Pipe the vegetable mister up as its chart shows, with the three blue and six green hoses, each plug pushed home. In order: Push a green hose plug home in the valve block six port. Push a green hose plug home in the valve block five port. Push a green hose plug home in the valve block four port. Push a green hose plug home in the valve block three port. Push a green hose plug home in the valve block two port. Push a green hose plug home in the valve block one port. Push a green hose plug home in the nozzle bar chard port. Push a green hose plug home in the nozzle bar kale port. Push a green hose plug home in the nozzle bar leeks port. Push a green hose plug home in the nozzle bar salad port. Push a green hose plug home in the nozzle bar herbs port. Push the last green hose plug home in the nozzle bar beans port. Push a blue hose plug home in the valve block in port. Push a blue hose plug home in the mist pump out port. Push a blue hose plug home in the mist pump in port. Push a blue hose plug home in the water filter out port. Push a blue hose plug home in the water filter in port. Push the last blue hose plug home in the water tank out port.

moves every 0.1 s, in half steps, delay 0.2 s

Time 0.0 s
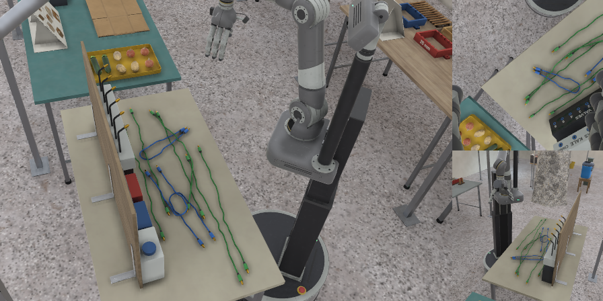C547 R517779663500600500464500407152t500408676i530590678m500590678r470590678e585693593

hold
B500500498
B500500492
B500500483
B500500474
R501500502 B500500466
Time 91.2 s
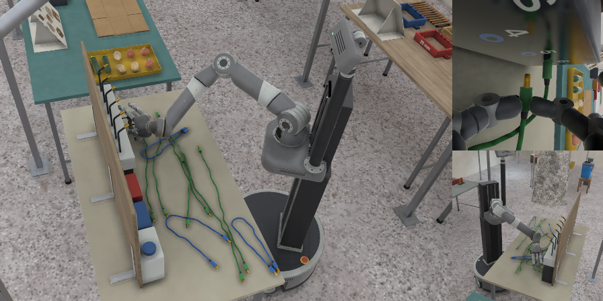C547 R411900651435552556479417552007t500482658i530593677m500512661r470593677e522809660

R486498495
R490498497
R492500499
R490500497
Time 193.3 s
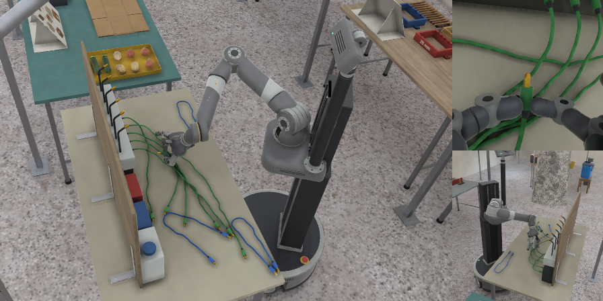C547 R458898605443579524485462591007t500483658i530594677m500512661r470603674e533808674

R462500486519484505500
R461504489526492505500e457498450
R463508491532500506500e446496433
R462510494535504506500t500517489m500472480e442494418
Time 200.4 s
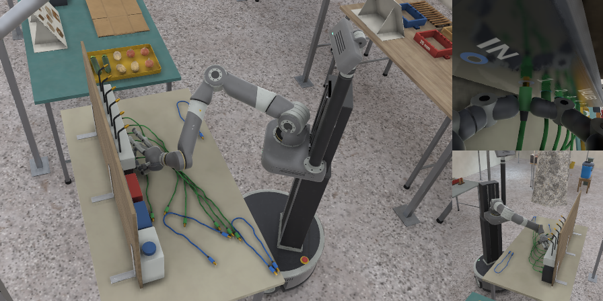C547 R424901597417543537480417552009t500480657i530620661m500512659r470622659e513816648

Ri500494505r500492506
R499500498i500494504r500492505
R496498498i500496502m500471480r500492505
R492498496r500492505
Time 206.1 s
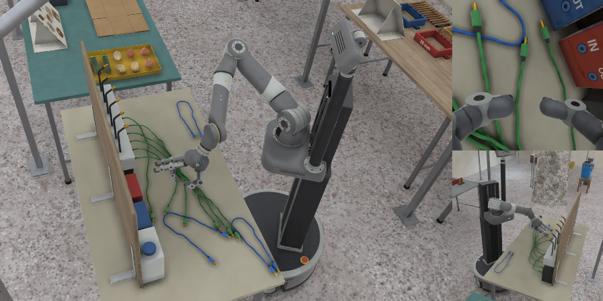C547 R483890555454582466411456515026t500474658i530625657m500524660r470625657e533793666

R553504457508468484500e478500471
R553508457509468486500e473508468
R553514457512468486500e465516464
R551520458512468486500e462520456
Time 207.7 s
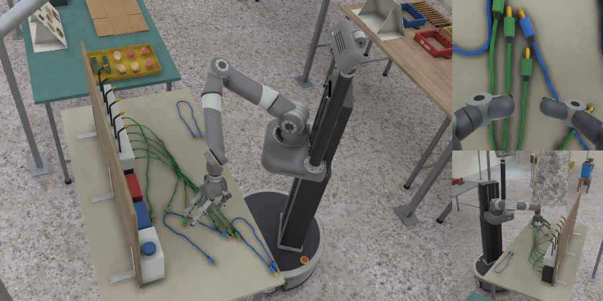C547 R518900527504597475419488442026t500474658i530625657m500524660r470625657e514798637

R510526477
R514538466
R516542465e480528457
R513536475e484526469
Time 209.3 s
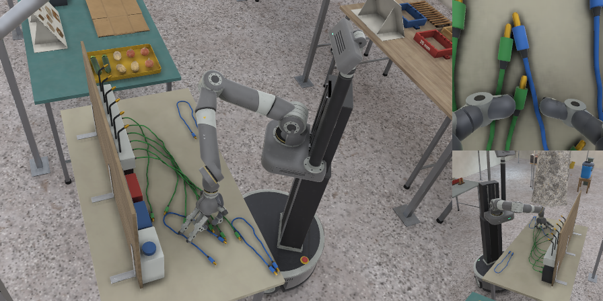C547 R515909515504597475419488442026t500474658i530625657m500524660r470625657e508806623

hold
hold
hold
R497486502498500501500t500496500m500504500e502498509
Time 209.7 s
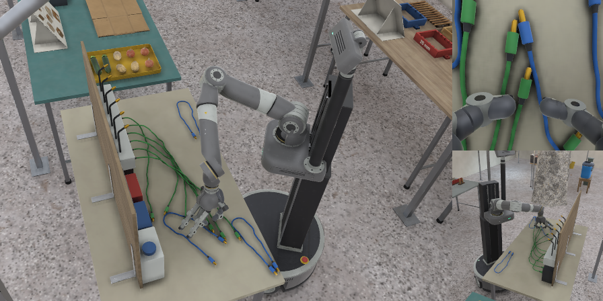C547 R515907517504597475419488442026t500475658i530625657m500524660r470625657e510803626

R494470505497502502500t500488501m500512501e507488520
R489454511493506508500e517472529
R483450518490510510500
R478472524488512514500
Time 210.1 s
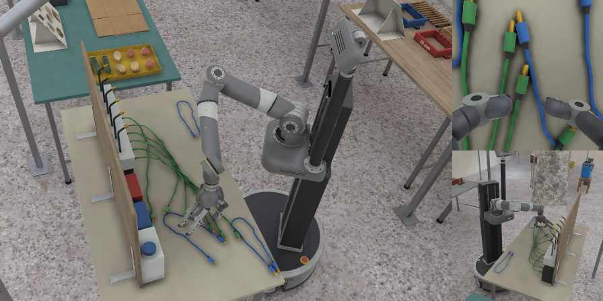C547 R514902518502596473419486444038t500469659i530625657m500530661r470625657e511802628

R475498527487512515500
R479514521489510511500
R487518513493506508500
R494512505496504505500
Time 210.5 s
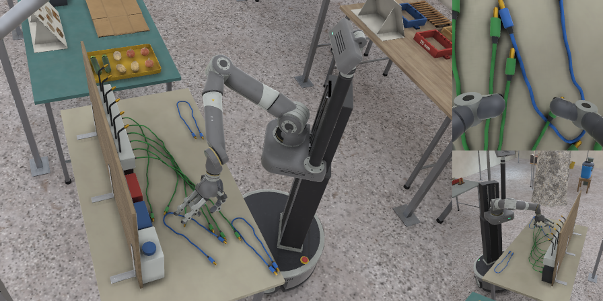C547 R509898523489593465416473453049t500463659i530625657m500535661r470625657e515796638

hold
R501500502500500500500
hold
hold
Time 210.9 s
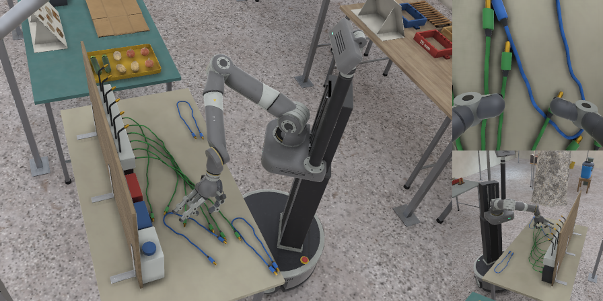C547 R507900524486592463416469456049t500463659i530625657m500535661r470625657e516797640

R503510490
R507522480
R510532470e479524466
R511538469e478530461
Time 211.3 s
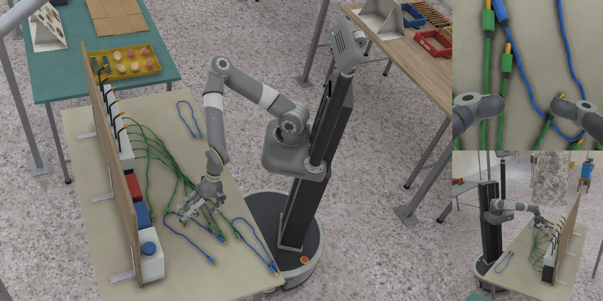C547 R508902522486592463416469455049t500462659i530625657m500535661r470625657e514798638

R509536478e483526471
R504530489e488522484
R503522498
R501516502
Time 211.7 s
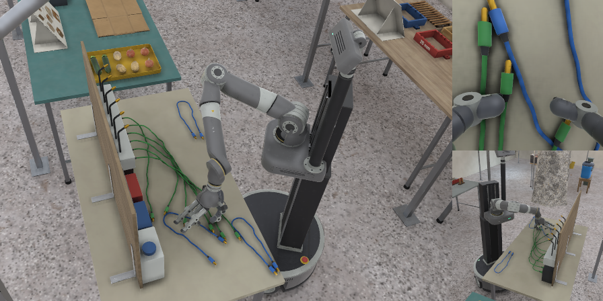C547 R510909517486592463416469455049t500462659i530625657m500535661r470625657e511803632

R508510504
R516508508t500499502
R528504514t500497502
R536500518t500494503
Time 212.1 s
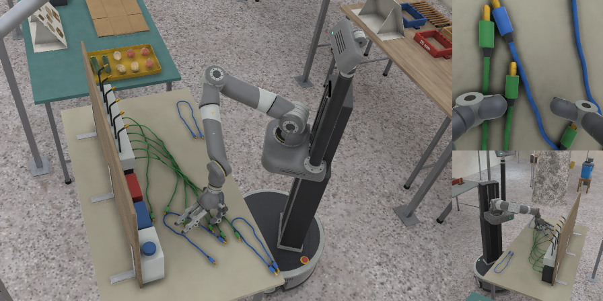C547 R511911517486592463416470455046t500466657i530625657m500535661r470625657e510805631

R527488512t500493503e507488512
R512472506t500492503e510482510
R501454502e514468509
R497440500t500499500e520458510
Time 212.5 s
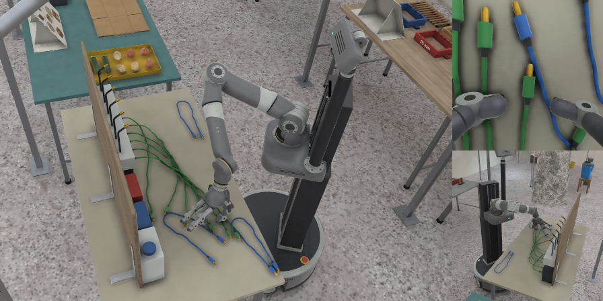C547 R516909520486592463416469455049t500463659i530625657m500535661r470625657e511802633

R500448500t500502499e517464509
R500462500e513476507
R500480500
hold
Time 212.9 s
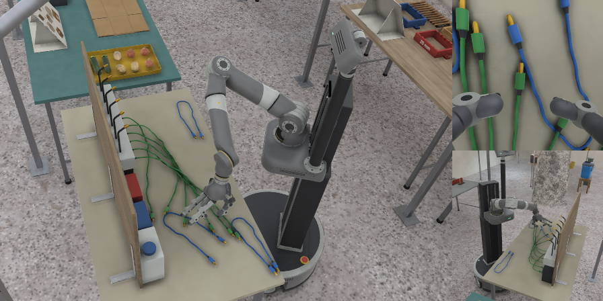C547 R516898520486592463416469455051t500461660i530625657m500535661r470625657e515795635

hold
hold
R499504498502500499500t500508499m500492499
R499510498505502496500t500502500i500500501m500497499
R500516497507504492500t500507498i500496504m500488496r500495504
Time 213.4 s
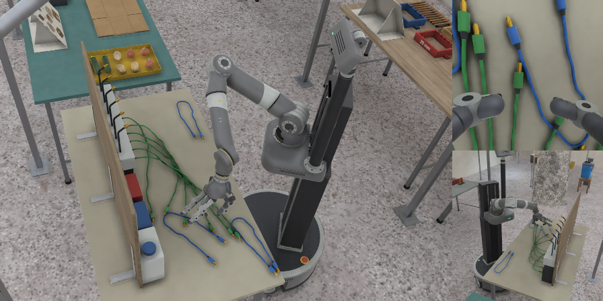C547 R516897520486592463416469455050t500462659i530625657m500535661r470625657e516793635

R499520496507504490500t500504499i500500501m500497499r500501500
R499524498509504488500t500508499m500495500r500501499
R499524498510504490500t500505500m500497502
R499518498507502492500t500504500m500497501
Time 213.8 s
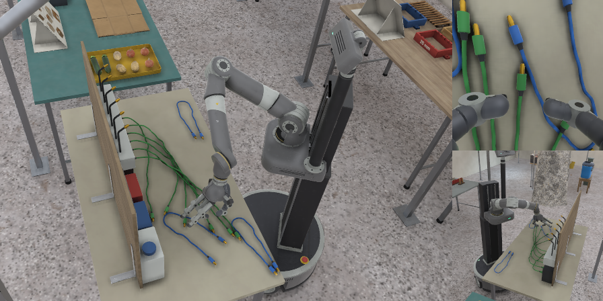C547 R516900519490594467414476456035t500468658i530623658m500526659r470622659e514794632

R499512498504500495500t500500499m500497499
Rt500508496i500498501m500485493r500495504
Rt500501500i500501499m500499500r500501500
Rt500503499i500501499m500495499r500498502
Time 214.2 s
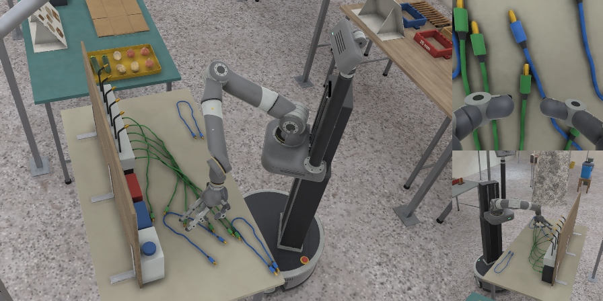C547 R516904519496596472411483456027t500473658i530623658m500524660r470624657e512797628

Rt500498502i500505496m500508504r500503498
R502502499i500505496m500505502
R504512492i500503497
R505524486502500499500
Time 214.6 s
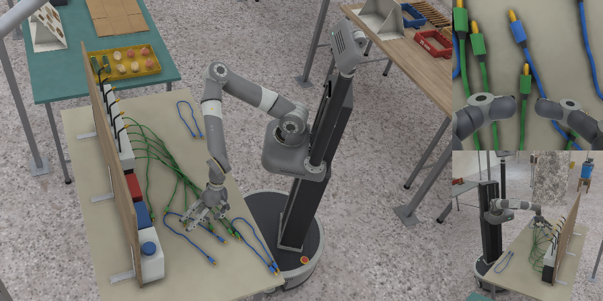C547 R516904519496596473412484456019t500476657i530621660m500518658r470623658e512797628

R505530486i500502498m500501500
R501528489e489522486
R506520495
R511514501
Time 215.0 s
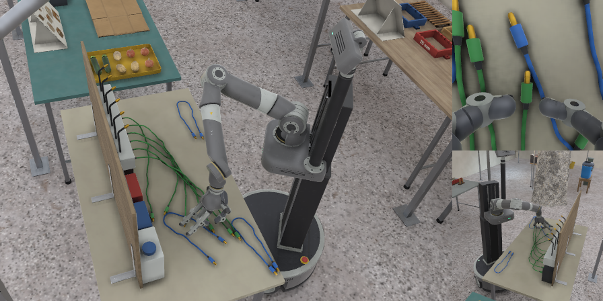C547 R517909517496596473411485456025t500475658i530622660m500523660r470625657e511799624

R518508507
R517502509
R509490508
R498478507
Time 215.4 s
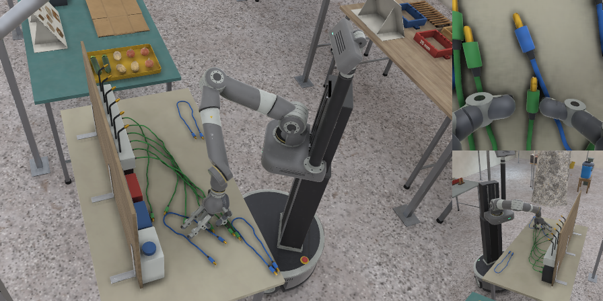C547 R519912517496596473411484456026t500474658i530623659m500523660r470625657e510801623

R492472509
R491474514
R494484509
R498494504
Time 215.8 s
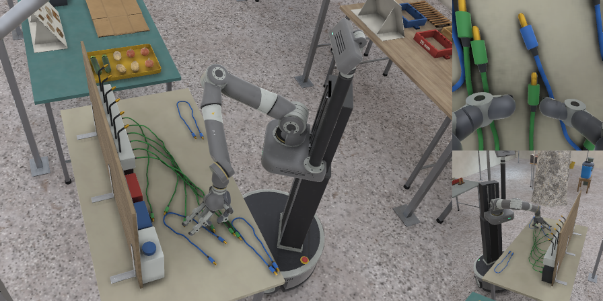C547 R519908519496596473411484456026t500474658i530623659m500523660r470625657e511798625

R500500500
hold
hold
R496508495500498500500
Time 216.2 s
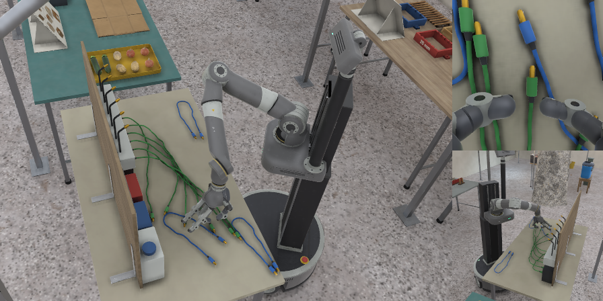C547 R519906520496596473411484456026t500474658i530623659m500523660r470625657e512797627

R490516490
R489522489498496501500e488528491
R491526489e487532493
R495526494
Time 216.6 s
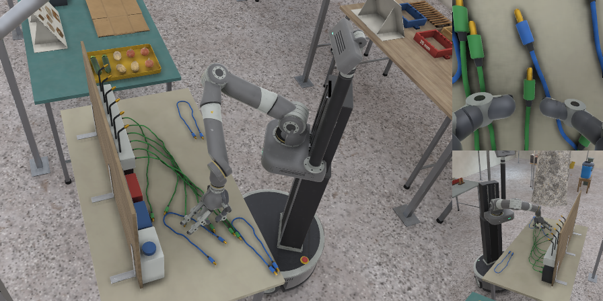C547 R517909518496596473412484455026t500474658i530623659m500523660r470625657e511798626

R498522497
R502514499
R500510500
Rt500505501i500502498m500495500
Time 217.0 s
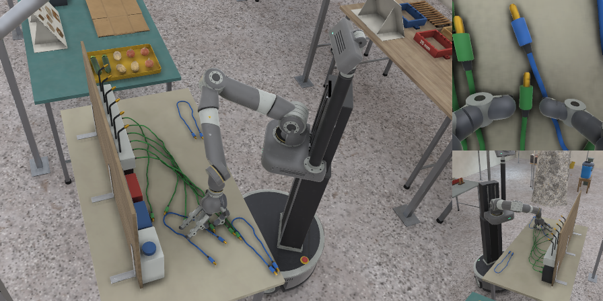C547 R516914517497596473413484454025t500475657i530623659m500523660r470625657e509804624

Rt500504501
Rt500504501m500495500
Rt500503501i500502498m500495500
Rm500495500
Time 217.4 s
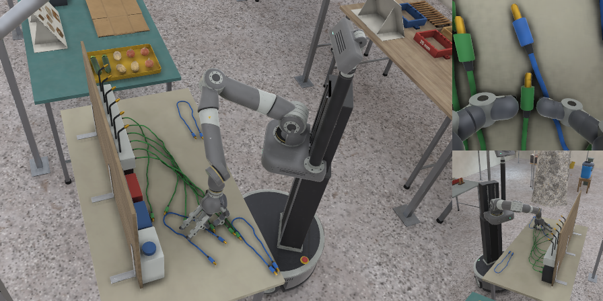C547 R517914517497596473413485454017t500479657i530622659m500519660r470625657e509804624

Rm500495500
Rt500502502m500495500
Rt500499502m500501500
Rt500505498i500501499m500489494r500498502
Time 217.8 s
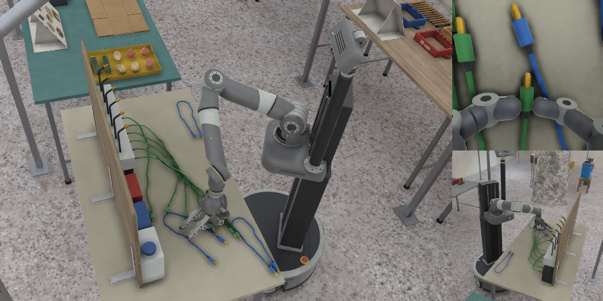C547 R517914517497596473413484454010t500481656i530622660m500514660r470625657e509804624

Rt500512494i500498502m500478486r500494505
Rt500517490i500494505m500470479r500491507
Ri500492506m500472480r500492506
Rt500518490i500492506m500471479r500492506
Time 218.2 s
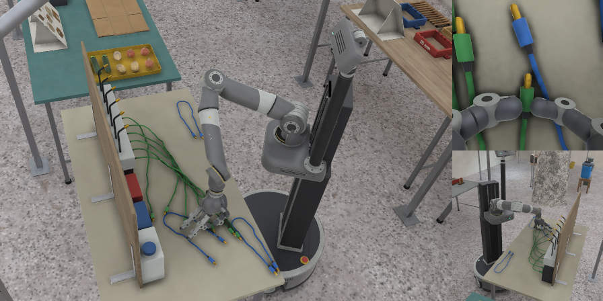C547 R517914517497596473413484454007t500482656i530620661m500513659r470621660e509804624

Ri500493505r500492505
Ri500493505m500470479r500492505
Ri500494504r500492505
Ri500497502r500492505
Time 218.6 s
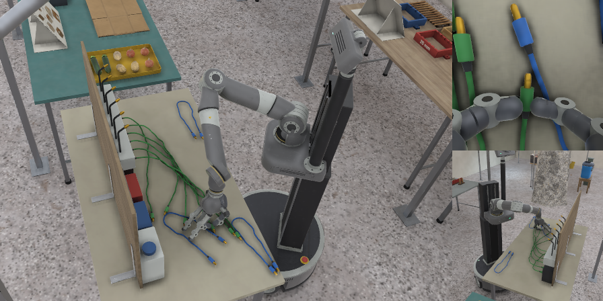C547 R517914517497596473413484454007t500482656i530611668m500513660r470610668e509804624

Rr500492505
Ri500499500r500491504
hold
Ri500498501r500494503
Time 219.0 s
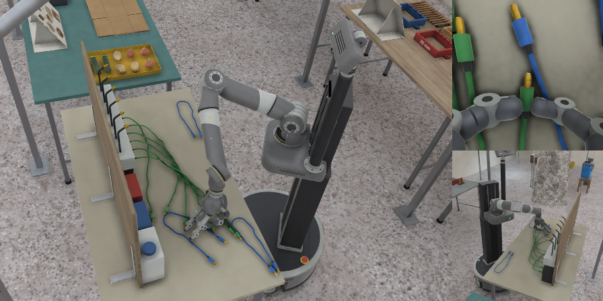C547 R517914517496596473413484454007t500482656i530606671m500513660r470602673e509804624

Ri500496502
R498500501i500495503
R498490501
R498474501498500497500
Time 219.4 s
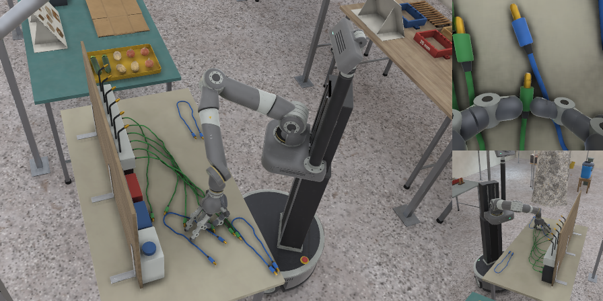C547 R517914517496596472413483454007t500482657i530603673m500512660r470599675e509804624

R496458505495500496500t500516490i500498501m500472480r500497501
R489452519492504496500t500513492i500497501m500477484r500496501
R476456541489512496500t500510494i500496502m500482488r500495502e524490577
R476468544490512497500m500481487r500498501e523496570
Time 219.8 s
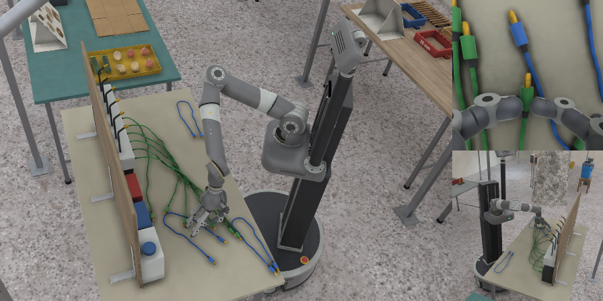C547 R516907518497595470412483455007t500482657i530599675m500512660r470594677e511801627

R487486523t500512493m500478485r500501500e512498536
R498498501m500479486e502500506
Rt500510494i500500499m500482488r500501500e499500498
Rt500508496m500485491
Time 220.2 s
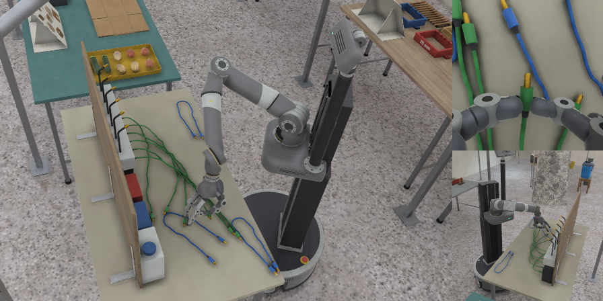C547 R512902524497594465409482462007t500482657i530596676m500512660r470592678e515799640

hold
R500500500i500498501r500501499
Ri500498501
R494498509500502500500
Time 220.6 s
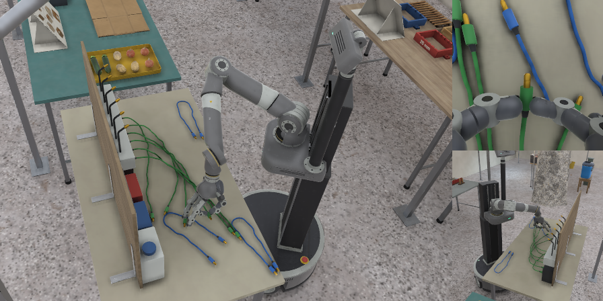C547 R512902524497594465409483461007t500482657i530596676m500512660r470593678e515799640

R476488541498514501500
R457480573495524504500e540482575
R450476589494526502500e551486590
R448478590494526502500e556486586
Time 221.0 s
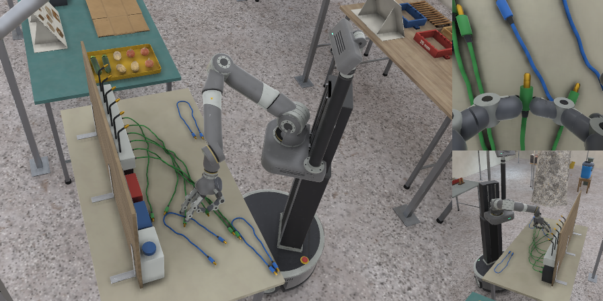C547 R508900530493593465407481468007t500482657i530594677m500512660r470594677e517797643

R447478586495528504500t500509495m500484490r500501500e557484575
R450478586495528504500t500508495m500485490e559484568
R448478587495528504500t500509495m500484490e560486562
R448478587496526505500t500508495m500486491e561488557
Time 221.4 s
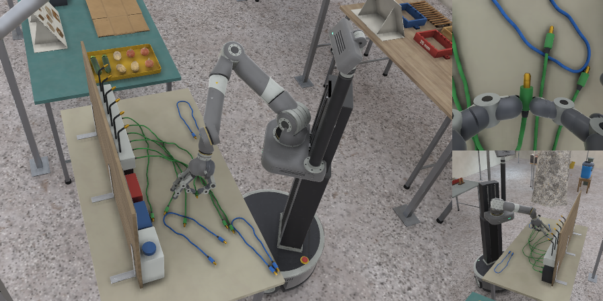C547 R497895550484591463403478489007t500482657i530594677m500512660r470595676e529794662

R448478587496526505500t500509495m500484490e559488548
R448478587496528505500t500511494m500481488e558488543
R448478587498528504500t500509495m500484490r500499500e555490539
R450478586498526504500
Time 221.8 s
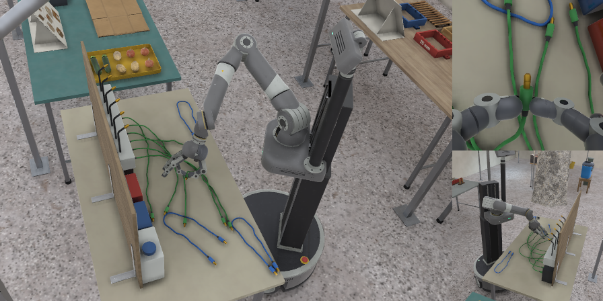C547 R485890569473589464404475510006t500482657i530594677m500512660r470595676e542792675

R448478587498526507500t500511494m500482488
R448478587498528507500t500513492m500479485r500501500
R450478586498528507500t500515491m500476483
R448478587499526506500t500517490m500474481e536496518
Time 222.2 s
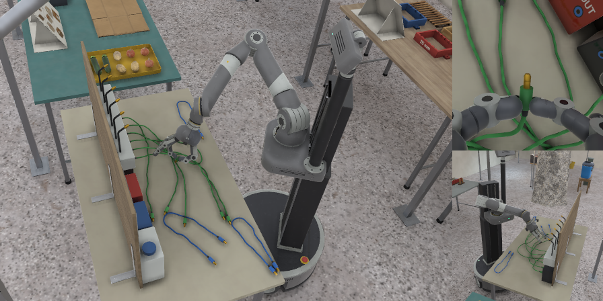C547 R473885589462587468409472530006t500482657i530594677m500512660r470594677e554790683

R450478586499526506500t500518488m500471478e531498514
R448478587499528506500e527492509
R450476586499528506500t500520488m500469478
R449476584500526507500
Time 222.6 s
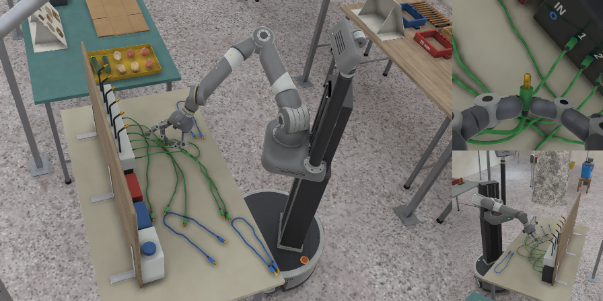C547 R462880608453585476418469549006t500482657i530594677m500512660r470595677e563788687

R448478587500526507500
R448478587500526507500e508494501
R450476586500526507500e504496499
R450476586500528507500e499494496
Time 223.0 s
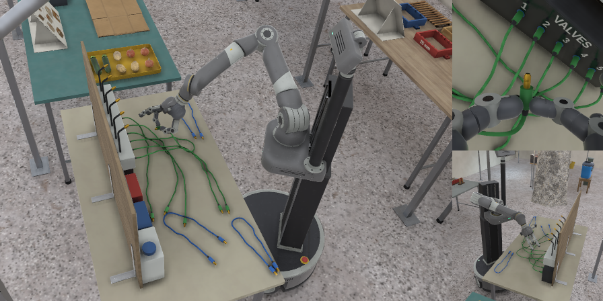C547 R450875627445583486432466565006t500483658i530594677m500512661r470595677e567786687

R450476586503528508500e494492492
R449476584503526508500
R449478584502526506500
R449478584503526508500
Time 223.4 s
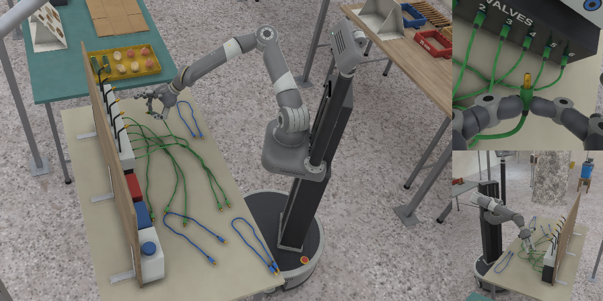C547 R439870647440580498448463577006t500483658i530594677m500512661r470595677e567786687

R449480572510524507500
R452484552515518506500e462490474
R454490525525512506500e453490465
R455494507533510507500e443486455
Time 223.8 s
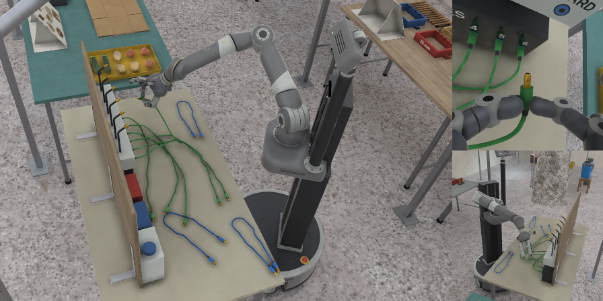C547 R427865664437577512464457583006t500483658i530594677m500512661r470595677e562784684

R454494492538508506500
R453494488538506506500
R456496488538506506500
R460496490535506506500
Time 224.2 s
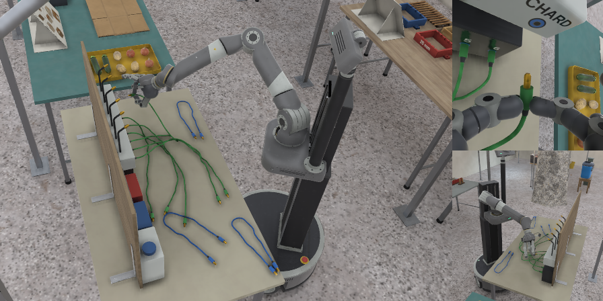C547 R417864666436569534472438573006t500483658i530594677m500512661r470595677e551782675

R470498490526504505500
R482498493517504502500
R493498498508502501500
hold
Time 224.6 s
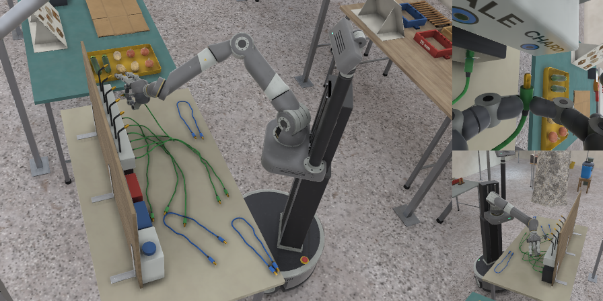C547 R409863665435557550477423559006t500483658i530594677m500512661r470595677e539783665

hold
hold
R497500500
R487502500502504496500e485514494
